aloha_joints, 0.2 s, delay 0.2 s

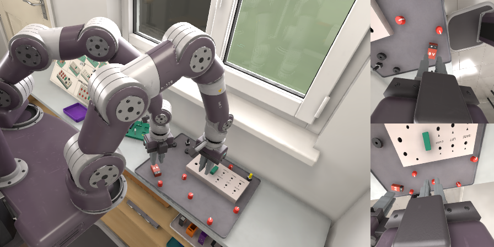R joints 18 22 31 101 0 26 -18, 403 -301 861, 0 0 -100, 0 -100 0, 14. L joints -48 40 25 85 0 31 -68, 347 -128 814, 0 0 -100, -90 44 0, 21. Torso joints 672. Base. Camera -137 -519 1507, 66 41 -63, 60 -79 13
[-0.835, 0.690, 0.439, 1.483, -0.002, 0.533, -1.195, 0.22, 0.312, 0.382, 0.537, 1.758, 0.001, 0.461, -0.311, 0.15, 0.672, 0.000, 0.000, 0.000]

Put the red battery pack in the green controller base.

[-0.837, 0.697, 0.441, 1.478, 0.006, 0.524, -1.196, 0.22, 0.313, 0.381, 0.538, 1.760, 0.002, 0.460, -0.313, 0.15, 0.672, 0.000, 0.000, 0.000]
